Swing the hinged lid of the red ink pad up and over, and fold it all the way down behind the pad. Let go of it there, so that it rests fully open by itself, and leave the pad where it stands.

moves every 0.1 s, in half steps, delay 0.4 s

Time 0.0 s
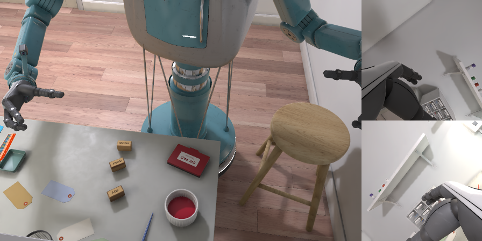C549 R423635378588488455453488412096t515488623i521606624m504606625e396628489 L589613368408488462465477591096t515512623i521394624m504394625e597637473

hold
R510502502501500503500t500505501i500495501m500495500 L492502504497502497500t500494501i500506501m500506500
R525504501504500508500 L479502509493504491500t500489501i500511501m500512500
R542506501508502512500t500504501i500495501m500495500 L464504517485506482500t500489501i500512501m500512500
R559508502511502517500t500504500i500496500m500495500 L454508521481510476500t500488500i500512500m500512500
R567512503510502519500t500506501i500497501m500499500 L447514523478512473500t500488500i500511500m500512500
R567514503511502521500t500517502i500490501m500495500 L444516524477512470500t500488500i500510500m500512500
R567516503511500521500t500504501i500498500m500498500 L442520524477510470500t500488500i500511500m500512500
R567518503511500521500t500511501i500493500m500495500 L442522524479512471500t500489500i500511500m500512500
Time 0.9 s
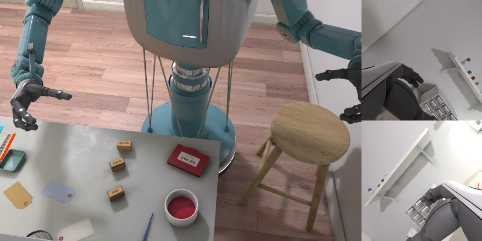C549 R432636378589497454454489412091t515494624i521599626m504600625e395628491 L582615372406496466467490594076t515499625i521409626m504408625e593638474

R567520503512502519500t500492498i500505499m500501500 L442526524479512471500t500490500i500511500m500510500
R565522503513502522500m500501500 L444528524478512473500t500493500i500506500m500505500e481496523
R565524503513502522500 L443532522478512473500t500497500i500503500m500503500e500484530
R563526504513502522500 L444536520479512471500t500500499i500502500e514478533
R563528504511500521500t500499500 L444538520479512471500t500495499i500505499m500503499e517478530
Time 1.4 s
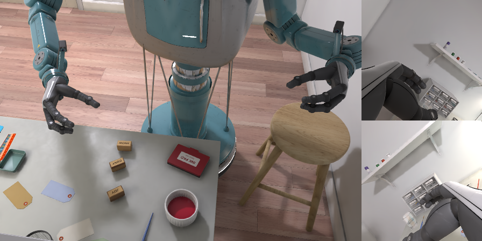C549 R450642379586518453454490412074t515505626i521592626m504595625e395628489 L567621378404516475478517596040t515481625i521426626m504427625e583641477

R561528503511500521500 L444540520477512470500t500499500i500500499m500501500e518478526
R559528502513502522500 L444544518476512472500i500499500e520480520
R558530504513502522500 L445548516478510473500m500499500e522482515
R558532504513502522500 L446550514479510471500e524484509
R556532504513502522500 L446552514477512470500e527486501
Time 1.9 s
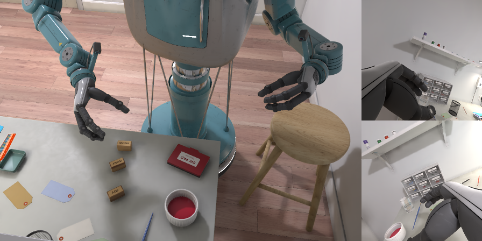C549 R466650380580540455455491411086t515496624i521597625m504597625e397628481 L552631384409535480495540592029t515476624i521432625m504431625e585636485

R554534503513502522500 L448554515477512470500e527490495
R552536504511500521500e537512458 L446558512479512471500e528492489
R550536503511500521500e540512460 L447560510479510471500e528496481
R550534503513502522500e547512460 L448560509479512471500e529500474
R550538503513502522500e551516461 L449564507479512471500e514510473
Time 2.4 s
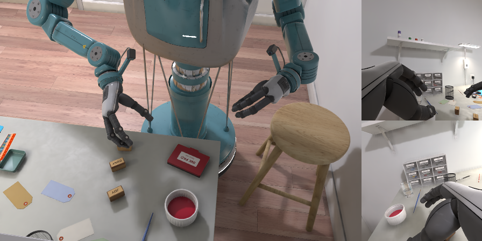C549 R481659381569560460455492411086t515497624i521597625m504597625e404631471 L537645388418554479516557581032t515477624i521430625m504430625e591632487

R550538503511502521500e554514464 L449566507476512472500e491518478
R545536504512502519500 L451564505478510473500e478522484
R540532502513502517500 L456558503482510474500e482520480
R532528501510502514500 L466548500486508480500e501514475
R523520502507500511500 L475536499488506485500e508508477
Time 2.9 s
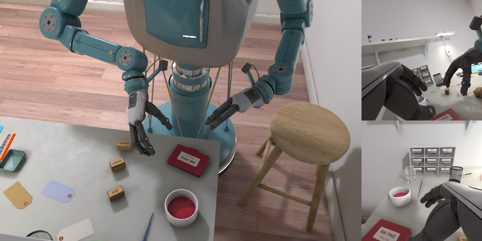C549 R493669382555576467455493411086t515497624i521597625m504597625e416635460 L524663390432569474540564566032t515477624i521430625m504430625e595634481

R514512503504500508500 L487522501e503504486
L494508500497502497500
hold
hold
R503500499
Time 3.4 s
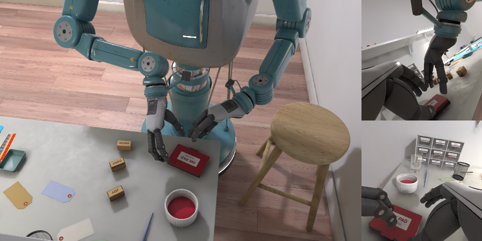C549 R501676383545585472455495411086t515497624i521597625m504597625e426636455 L516674390442575469554564555032t515477624i521430625m504430625e593637476

R510504497 L503502499502498501500
R517510495501500498500 L504508495
R517518494 L499516491
R513524494t500504500i500498500m500497500 L493520489
R510522497t500506500i500495500m500495500 L490520488
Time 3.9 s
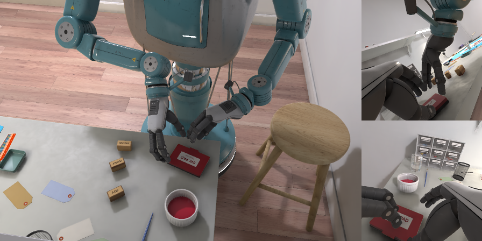C549 R501676383545585472455495411086t515497624i521597625m504597625e427637455 L516675390442575469554564555032t515477624i521430625m504430625e593638476

R508518501m500495500 L489514490
R506512502t500503500i500496500m500496500 L491508490
R504508501t500508500i500496500 L491504490
Rt500516500i500491501m500495500 L493502491
Rt500499500i500499500m500499500 L493500489
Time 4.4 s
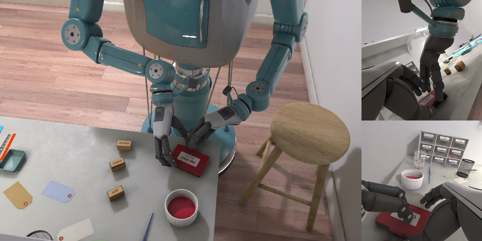C549 R505681382546585472455495411076t515502624i521593625m504593625e431638455 L514679387442575469554564555032t515477624i521430625m504430625e590640473

Ri500502500 L496496492
Rt500492500i500504499 L498494495
Rt500497500 L497492497t500499500
Ri500501500 L499494497t500498500
L499496497
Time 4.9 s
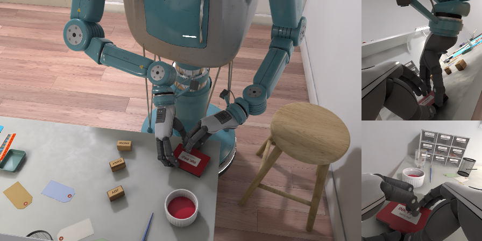C549 R505682382546584472455495411069t515506625i521589626m504591625e432638455 L513679385442576469554564555033t515478624i521430625m504430625e589641471

Ri500499500m500498500
Lt500497500
Rm500497500
hold
Rt500505500i500494500m500499500 Lt500497499
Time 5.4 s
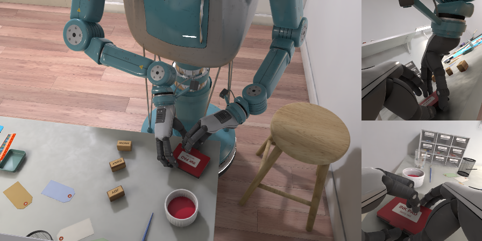C549 R505682382546585472455495411073t515503624i521591625m504592625e432638455 L512678384442576469554564555033t515478625i521430625m504430625e590641470

Rt500511500i500489500m501500500 L500496500
Rt500511500i500488500 Lt500497499
Rt500511500i500499500 L499498497
Rt500503500i500496500m500498500 L500504496500504500500t499497500
Rt501516498i500487499m500493500 L504510495500512500500
Rt502528494i499477497m500487499 L504510495500512500500
Rt502533492i499474496m500486499 L500504494
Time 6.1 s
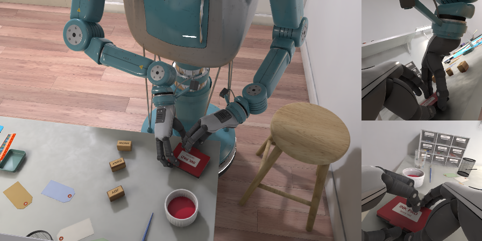C549 R505682382546584472455495411062t515511625i521585625m505592625e432638455 L512677384442576469554564555032t515477624i521430625m504430625e590641470

Rt502533491i499472495m500485498 L498500495500502500500
R500502500497500501500 L498496495
R502504501 L498492495
R501506503497500501500 L498488495
L496486494
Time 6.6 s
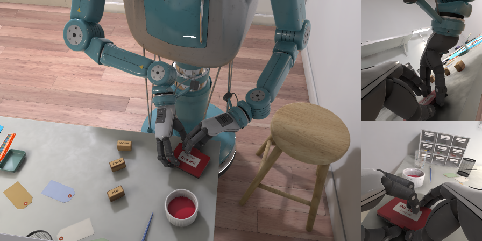C549 R505682382546584472455495411059t516515624i521586625m504592625e432638455 L513679383441576473557564552031t515476624i521430625m504430625e591642466

R500508504499498504500 L496484492
R502510505499498504500t499532492i499471495 L496484492
R502512505 L496482494t500491498
R502512505499500502500t496532492 L496484494t500489498
R502514505 L498484495t501486497
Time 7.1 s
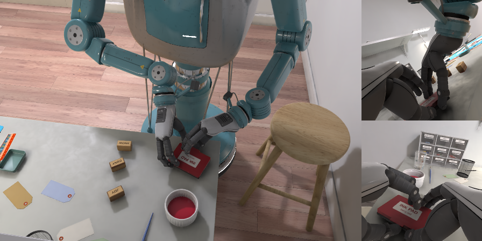C549 R505682382545584470455493411059t518515624i521586625m504591625e432639456 L512677382441576473558563552036t514481625i521430625m504430625e592642465

L498488495t501483497
Lt500481497
Rt496532492m502485498 Lt500482497
Lt500481497
L497494497t500480496
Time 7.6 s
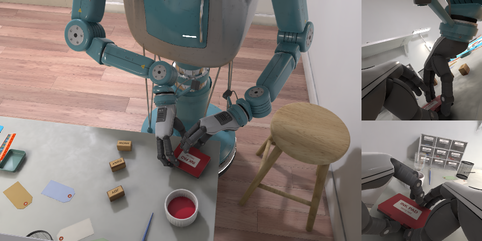C549 R505683381544584468455490411059t518515624i521586625m503592625e433639456 L512674381441576473558563552039t515484625i521430625m504430625e593642464

Rt495531492 Lt500479496
L499494497t500479496
R502508505504498500500 L506498507499506502500t500478496
R502504505507498498500 L512502513499510502500
R501504503507498498500 L514508514497508501500t500481495
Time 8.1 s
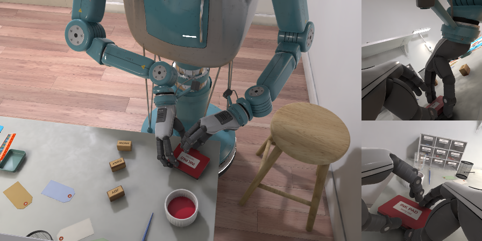C549 R505683381544584468454490412059t518515624i521586625m504592625e433639456 L512674381441576473558563552037t515482625i521430625m504430625e593642464

R499504502505498498500 L511512510t499486496
L504514506t499490497
L500516500t499495498
L498514495t498499499
L495508492t497501500
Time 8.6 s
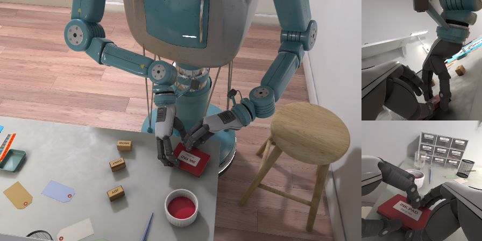C549 R506682382546584471455494411059t515515624i522586625m505592625e432639456 L514676384439576476560564548023t516468623i521430625m504430625e595641465

L496504492t496504501
L498504493t495505501
Lt494507501
Rt503532492 Lt494508502
Lt493508502
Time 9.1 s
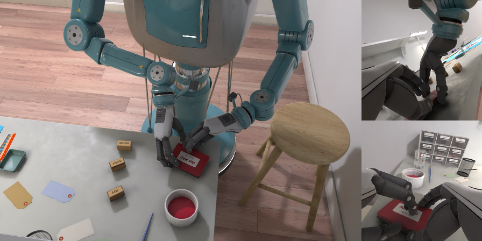C549 R505682381546584471454494411059t512515624i522586625m505592625e432639456 L514678384439575476560564548021t518466622i521430625m504430625e593641465

L501502503501494498500t493509502
L501498515501486498500t492509501
Rt505532492i499472495 L502496522500484500500t494508501
L504502518t498504500
L503508510t503499500
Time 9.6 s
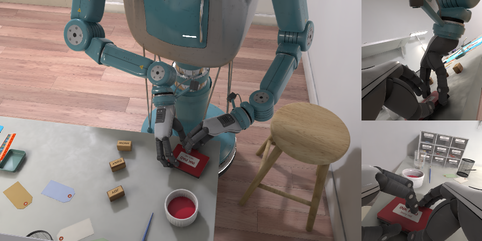C549 R505682381545584471454494411059t512515624i522585625m505592625e432639456 L513678384439575476559564549027t517472623i521430625m504430625e593641465

L500510500t504497500
L498508495t504497500
L495506490
Rt505533492m499485498 L495502490
L496500494
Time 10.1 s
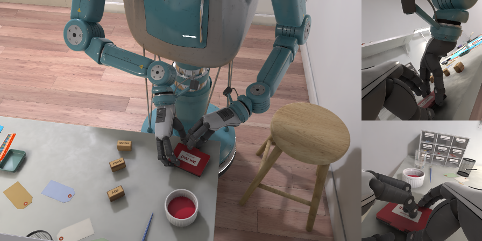C549 R505682382546584472455495411059t513514624i523584626m505591625e432639456 L514678387441576471556564554034t512479624i521430625m504430625e592640471

hold
hold
hold
L500500496
L498500493
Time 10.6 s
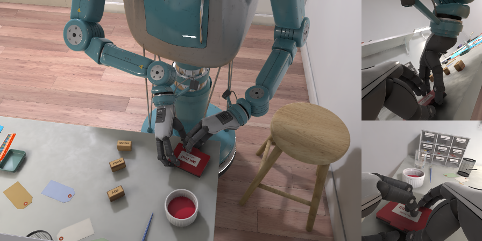C549 R505682382546584472455495411059t515514624i522584626m504591625e432639456 L513679385441576471556564554032t515477625i521430625m504430625e591641469

L499500491
R500502500 L498500493
R500502500499500502500 L498496495
R502504501 L497492497
R502506501497500501500 L498488495
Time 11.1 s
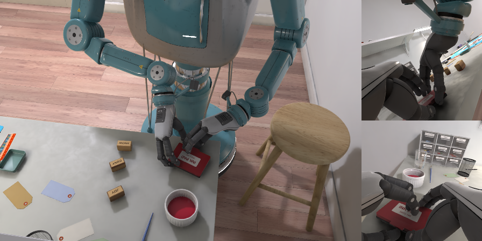C549 R505682382546584472455495411059t515514624i522584626m504591625e432639456 L513679384441576471556564554032t515477625i521430625m504430625e591642468

R501506503497500501500 L498486495
R501508503e499500497 L498486495
R503510503499500502500e501500498 L496484494t501494499
R502510505499500502500e502502501 L496484494t501492499
R502510505499500502500 L496484492t500490498e508498490
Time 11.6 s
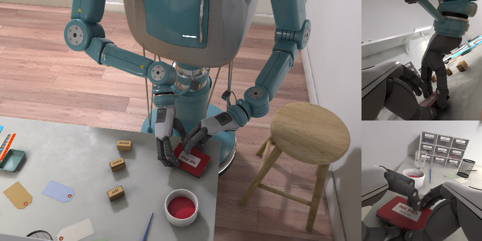C549 R505682382545584470455493411059t517514624i522585626m504591625e432639456 L512678383441576471556563554036t515481625i521430625m504430625e592642467

R502510505 L498488493t499490498
L498488493t499489498
R502510505500498500500 Lt499487498
Rt498533492i498472495m501486499 Lt499486498
Lt500485498
